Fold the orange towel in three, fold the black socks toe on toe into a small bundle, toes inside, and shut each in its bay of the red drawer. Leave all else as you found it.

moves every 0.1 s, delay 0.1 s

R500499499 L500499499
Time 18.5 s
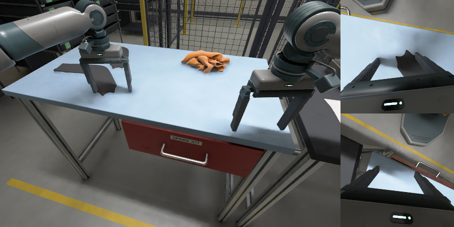C543 R564590330500600500400500497128e643536302 L444598387500600500400500497128e387541324

R500498499 L500498499
R500495499e499497501 L500495499e502497501
R499490499e499492501 L500490499e502492501
R499485499e499486502 L499485499e502487501
R499480499e499482502 L499480499e502482501
R500476499e499478502 L500476499e502479501
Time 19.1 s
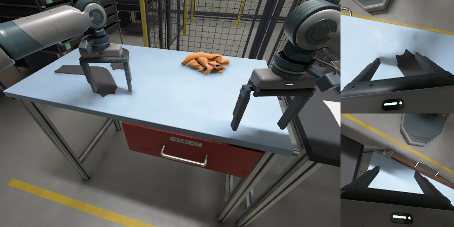C543 R564589330500600500400500497128e643537302 L444597387500600500400500497128e387542324

R500472499e499475501 L500472499e502475501
R500469499e499473501 L500469499e502474501
R500469499e499473501 L499469499e502473501
R499470499e499474502 L499470499e502474501
R499472499e499474502 L500473499e502474501
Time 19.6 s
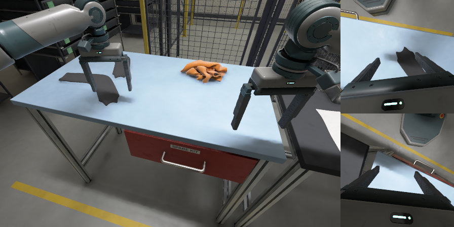C543 R564588330500600500400500497128e643537302 L444596387500600500400500497128e387542324

R499472499e499473502 L500472499e502474501
R500472499e499473501 L500472498e502473501
R500473499e499475501 L499473498e502475501
R500475499e499477501 L499475498e502477501
R499476499e499478502 L500476499e502479501
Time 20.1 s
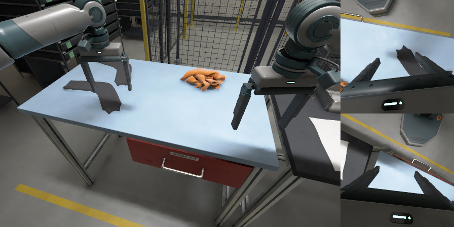C543 R564588330500600500400500497128e643537302 L444596387500600500400500497128e387541323

R499476499e499477502 L500475499e502477502
R499474499e499475502 L500474499e502475502
R500472498e499474501 L499472499e502474501
R500472498e499475501 L499473499e502475501
R500474498e499476501 L499474499e502477501
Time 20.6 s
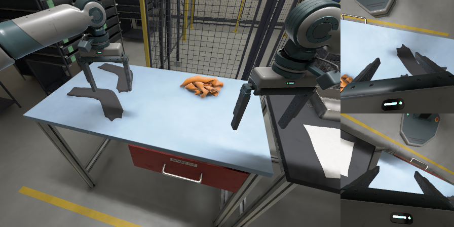C543 R564588330500600500400500497128e643537302 L444596387500600500400500497128e387541323

R499475499e499477502 L500476499e502477502
R499475499e499475502 L500475499e502476502
R499472499e499474502 L500472499e502474501
R500471499e499473501 L500471498e502473501
R500472499e499474501 L500471498e502474501
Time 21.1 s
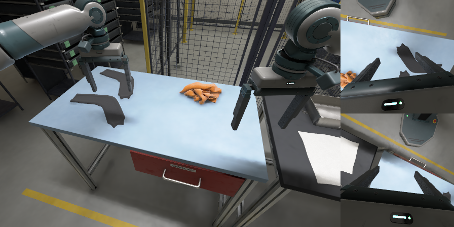C543 R564588330500600500400500497128e643537302 L444596387500600500400500497128e387542323

R500474499e499475501 L499473498e502476501
R499475499e499477502 L499475499e502477502
R499473499e499476502 L499474499e502476502
R499472499e499474502 L500473499e502474502
R500472498e499473501 L500472499e502473502
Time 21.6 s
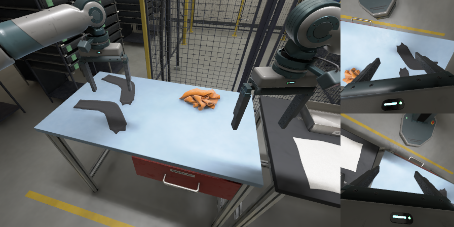C543 R564588330500600500400500497128e643537302 L444596386500600500400500497128e387542323

R500473498e499473501 L500473499e502474501
R500475498e499475501 L500474499e502475501
R499478499e499477502 L499478499e502478501
R499483499e499482502 L499483499e502482501
R499488499e499488502 L499489498
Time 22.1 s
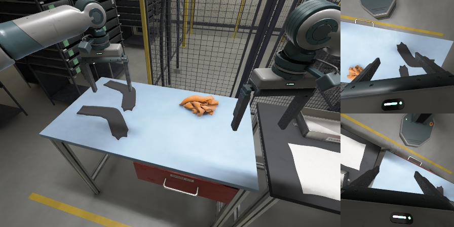C543 R564589330500600500400500497128e643537302 L444597387500600500400500497128e387542323

L500494498
L500496499
hold
hold
hold
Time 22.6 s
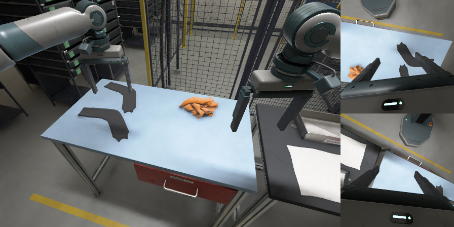C543 R564590330500600500400500497128e643537302 L444598386500600500400500497128e387541323

hold
B502501498
B509503491
B519507481
B529511472
B538514464
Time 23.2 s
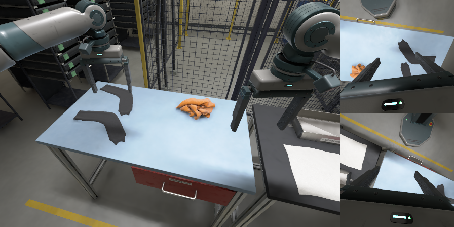C543 R564590331500600500400500497128e642537304 L444597387500600500400500497128e387541323

B545515457
B549516453
B549517452
B547516454
B542514458
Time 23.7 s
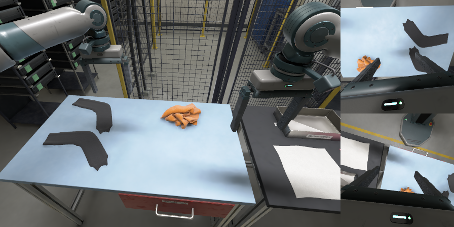C544 R564590330500600499400500497128e643537302 L444598386500600500400500497128e387541318

B535512465
B526510473
B517506483
hold
hold
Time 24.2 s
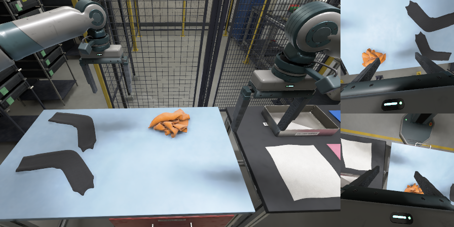C544 R564590329500600499400500497128e643536301 L444598386500600499400500497128e387541321

hold
L500499498
hold
R499500502
hold
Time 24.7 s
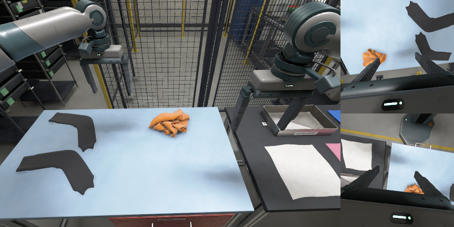C543 R564590330500600500400500497128e643537302 L444598387500600500400500497128e387541323

hold
hold
R490510516502517500493 L506509501501505498493
R481522536505533500486 L512519506502511497486
R474532551506545501500 L516528509503515496500
